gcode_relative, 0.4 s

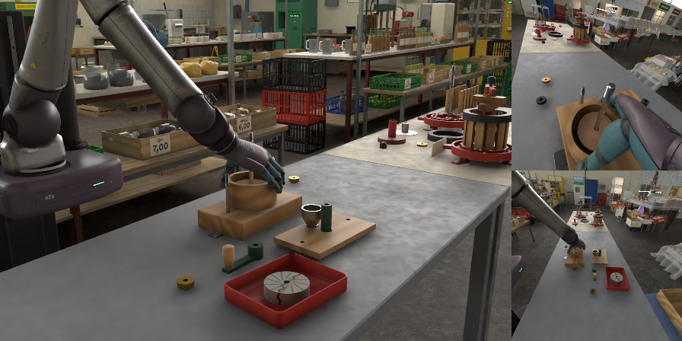R 424 304 87, -31 31 -90, 70 71 1, 96, tips 15 -14 121, 21 111 121, 4 110 125, -12 106 122, -28 103 103. Base. Camera 1155 -554 446, -62 74 -28, 77 64 -1

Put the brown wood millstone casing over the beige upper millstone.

G91 G1 X0.1 Y0.1 Z33.9
M100 (thumb) -1.3 -15.4 -5.5
M100 (index) 0.2 17.1 -10.3
M100 (middle) -0.1 19.4 -9.9
M100 (ring) -0.8 14.9 -8.2
M100 (little) -0.3 12.9 -9.8
